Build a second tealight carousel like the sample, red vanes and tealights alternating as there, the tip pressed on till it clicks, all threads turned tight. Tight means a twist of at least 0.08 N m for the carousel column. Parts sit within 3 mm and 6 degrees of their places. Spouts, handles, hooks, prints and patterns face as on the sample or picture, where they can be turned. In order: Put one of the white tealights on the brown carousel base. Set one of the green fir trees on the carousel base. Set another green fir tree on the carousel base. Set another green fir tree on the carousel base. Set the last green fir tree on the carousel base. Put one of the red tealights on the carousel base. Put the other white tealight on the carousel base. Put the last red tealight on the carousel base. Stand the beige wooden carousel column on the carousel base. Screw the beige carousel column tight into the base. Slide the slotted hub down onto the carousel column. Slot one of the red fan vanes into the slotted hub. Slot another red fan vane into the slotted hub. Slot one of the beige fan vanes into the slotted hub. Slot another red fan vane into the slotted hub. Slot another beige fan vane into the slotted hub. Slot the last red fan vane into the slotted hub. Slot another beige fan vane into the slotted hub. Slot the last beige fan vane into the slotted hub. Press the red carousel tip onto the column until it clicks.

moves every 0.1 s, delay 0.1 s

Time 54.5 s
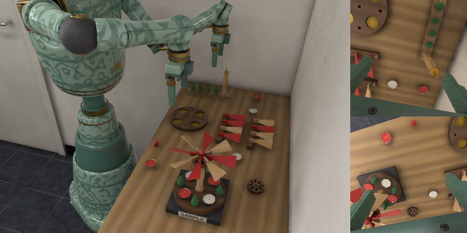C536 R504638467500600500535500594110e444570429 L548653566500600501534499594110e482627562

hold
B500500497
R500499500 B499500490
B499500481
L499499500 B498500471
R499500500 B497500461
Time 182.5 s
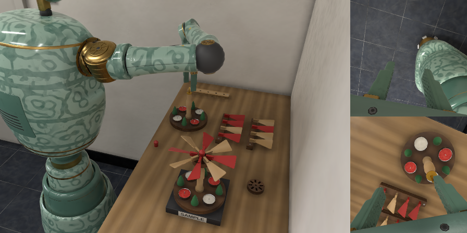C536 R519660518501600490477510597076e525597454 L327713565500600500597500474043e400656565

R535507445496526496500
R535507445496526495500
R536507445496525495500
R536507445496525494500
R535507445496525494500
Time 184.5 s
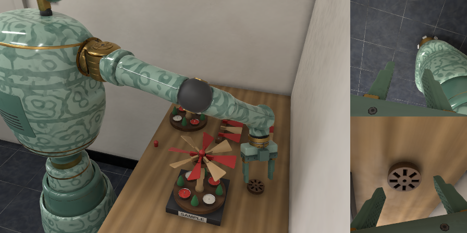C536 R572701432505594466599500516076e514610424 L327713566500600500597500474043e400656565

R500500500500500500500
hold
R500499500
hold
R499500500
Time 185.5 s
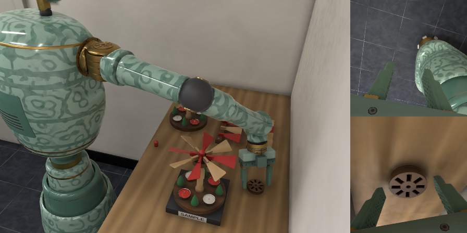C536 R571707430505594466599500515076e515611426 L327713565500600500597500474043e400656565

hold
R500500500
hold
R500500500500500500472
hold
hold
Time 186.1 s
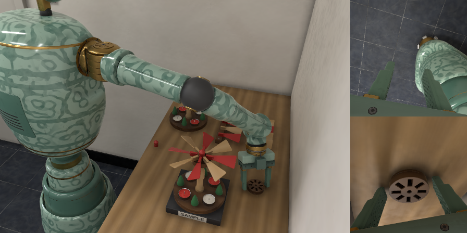C536 R570708430505594466599500515058e515611427 L327713566500600500597500474043e400656565

hold
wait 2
R497488506500499500500
R493477513500497500500
R485470527501495500500
R477469540501493500500
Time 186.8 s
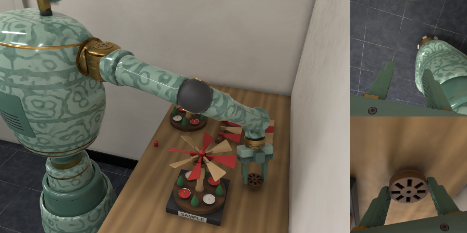C536 R567701436507594467598500519057e512610422 L327713565500600500597500474043e400656565

R473469549500492500500
R471472552500491501500
R470474554500491501500
R469475554500492501500
R469475554500492500500
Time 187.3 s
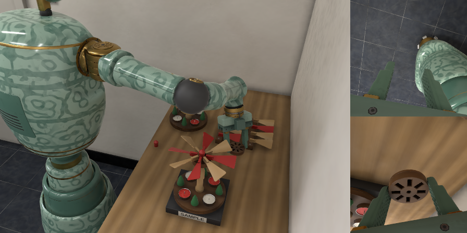C536 R553686463512594469594500534057e512609422 L327713565499600500597500474043e400656565

R470475554500492500500
R470475554500491501500
R469475554500491501500
R469475554500492500500
R470475554500492500500
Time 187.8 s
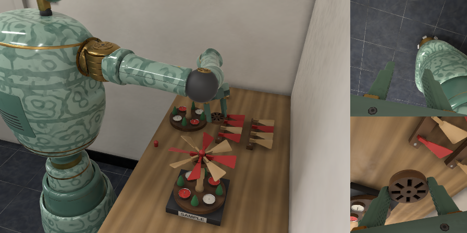C536 R540675489516594471588500547057e519608433 L327713565499600500597500474043e400656565

R470475554500491501500
R470475554500491500500
R470477554500492500500
R471479552500492500500
R474486546500493500500
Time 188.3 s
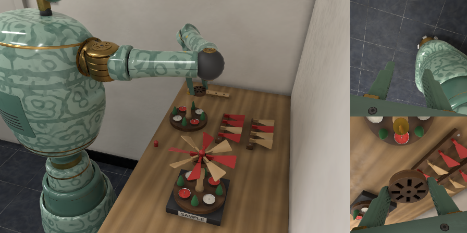C536 R523661520521594473579500561057e526604464 L327713566499600500597500474043e400656565

R479494537500494500500
R488504522
R495510509500498500500
R499509501
R500504499
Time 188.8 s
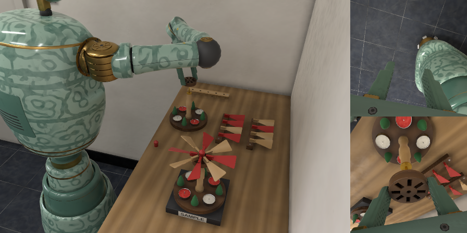C536 R517662531523594474576500565057e526604476 L327713566500600500597500474043e400656565

hold
hold
R500500499
R500502499
R500504499501500501500
R500505499
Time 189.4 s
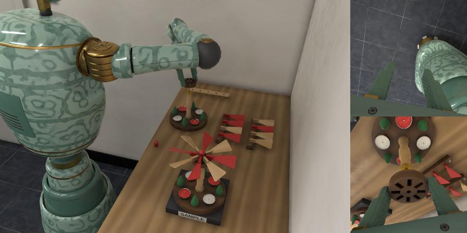C536 R517663531523594474576500566057e526605476 L327713566500600500597500474043e400656565

R500505499
R499505500
R499505500
R500505500
R500505499
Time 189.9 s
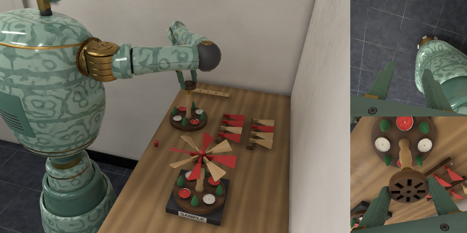C536 R517666531522594475576500566057e526606476 L327713566500600500597500474043e400656565

R500506499
R500506500
R500505500
R499505500
R499505500
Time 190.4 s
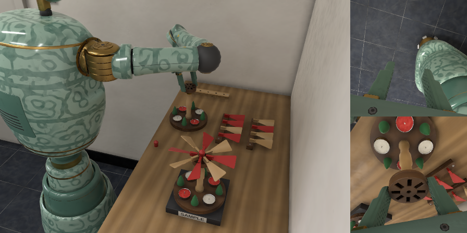C536 R518669530522594475576500566057e526608476 L327713566500600500597500474043e400656565

R500506500
R500506500
R500505500
R499505499
R499505499
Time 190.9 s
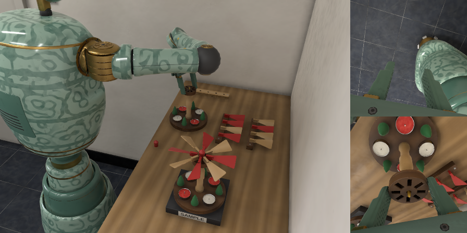C536 R518672531522594475576500566057e526610476 L327713566500600500597500474043e400656565

R500504500
R500499500
hold
hold
hold
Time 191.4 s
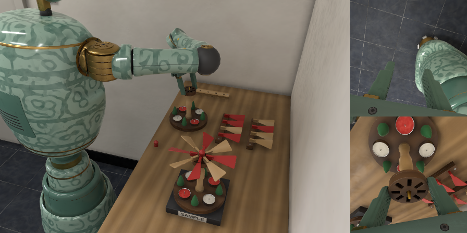C536 R518673531522594475576500566057e526610476 L327713566500600500597500474043e400656565

hold
hold
R500500500500500500511
hold
hold
hold
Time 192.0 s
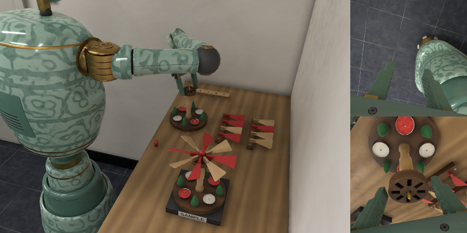C536 R518673531522594475576500566068e526610476 L327713566500600500597500474043e400656565

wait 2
R501487499500498500500
R503476499500497500500
R511476499500495499500
R521486499500493499500
R533499498500491500500
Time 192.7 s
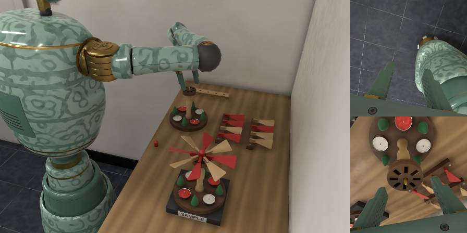C536 R520666530523594476573500569068e526606474 L327713566500600500597500474043e400656565

R542511497499489500500
R549521497499486499500
R553529497500484499500
R553534497500484499500
R549536497500484498500
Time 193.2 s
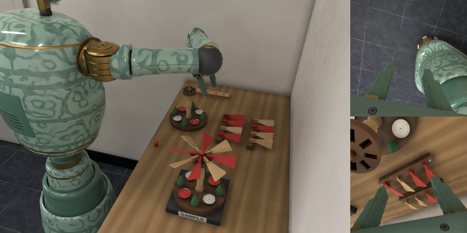C536 R542672529528594481556500583068e526607468 L327713566500600500597500474043e400656565

R539537498499485498500
R530538498499487498500
R518536499500490498500
R509531500500493498500
R503518501500496499500
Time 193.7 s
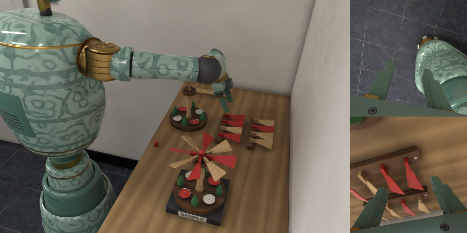C536 R561691527534593487535501594068e526616469 L327713566500600500597500474043e400656565

hold
R499500500
hold
hold
hold
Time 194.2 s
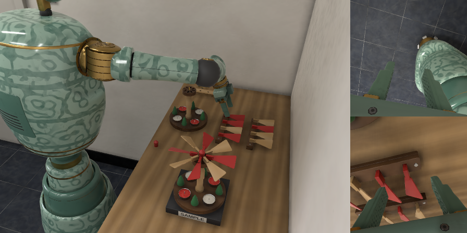C536 R562696527536593488531501595068e525618469 L327713566500600500597500474043e400656565

R500506500501500500460
R501512499501500500460
R500512499501499500460
R500508500501499500487
R500504500
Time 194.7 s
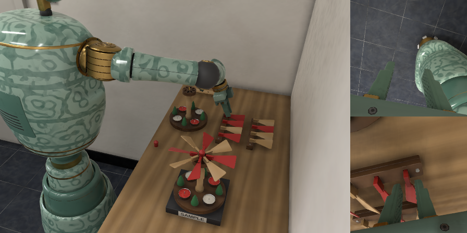C536 R562700527536593489531499595017e525620470 L327713566500600500597500474043e400656565

hold
hold
hold
R499499500500500500483
hold
hold
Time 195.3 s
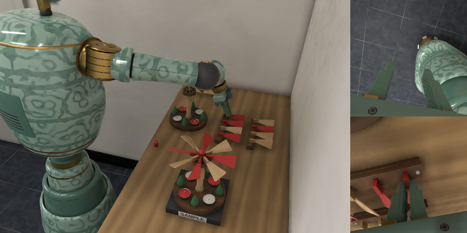C536 R562701527536593489531499595006e525620470 L327713566500600500597500474043e400656565

hold
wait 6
R499491500
R498483501500498501500
R492475502499489503500
R484470503499478504500
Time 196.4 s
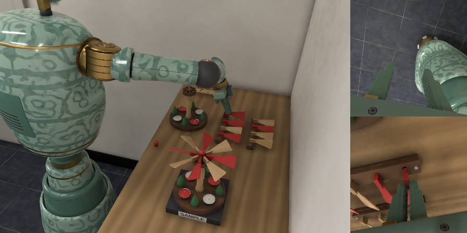C536 R561697528535593490528499596006e525619469 L327713566500600500597500474043e400656565

R475465506499468505500
R467461508499462505500
R462460509500459504500
R460460510501458502500
R459461510502458500500
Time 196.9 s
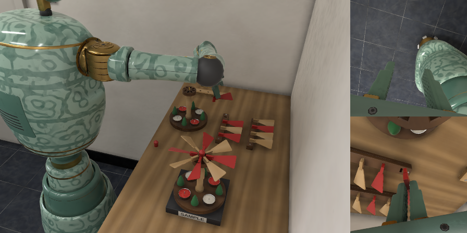C536 R546678532528595510466500594006e526610457 L327713566500600500597500474043e400656565

R459462510502458498500
R459464510503459496500
R460467510503462495500
R466476508503469495500
R474488505503477496500
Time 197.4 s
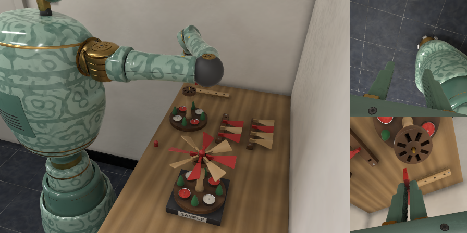C536 R523658538519593533411502545006e524605448 L327713565500600500597500474043e400656565

R485500503502487498500
R494507501501495499500
R499507501
R500504500
hold
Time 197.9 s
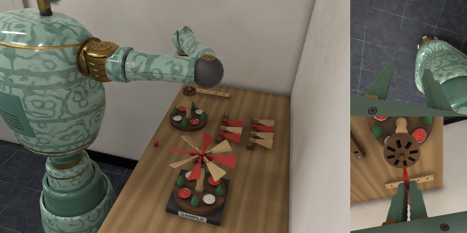C536 R520660539517591537406503534006e524605448 L327713566500600500597500474043e400656565

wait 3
R500500500500499500500
R501501501500499502500
R501503501499499503500
R501504500499500503500
R500505500
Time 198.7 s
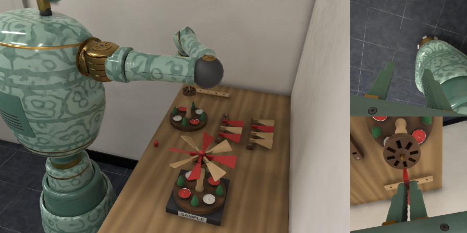C536 R520661539514592537406501533006e524606448 L327713565500600500597500474043e400656565

R500505500500500500500
R499505500
R500506499
R500506499
R500505499
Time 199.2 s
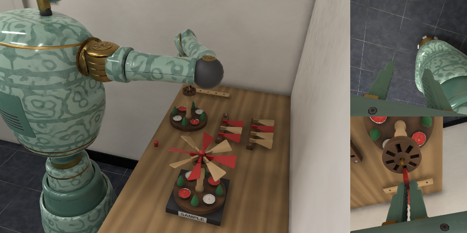C536 R520664539513592536406501533006e524606448 L327713566500600500597500474043e400656565

R499505499
R499507499
R499510499
R500512499
R500513499
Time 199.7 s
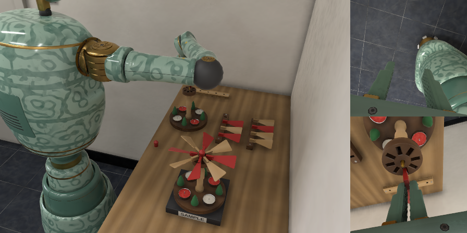C536 R520665539514592538406501533006e524607448 L327713565500600500597500474043e400656565

R499515498
R501500500500500500500
hold
hold
hold
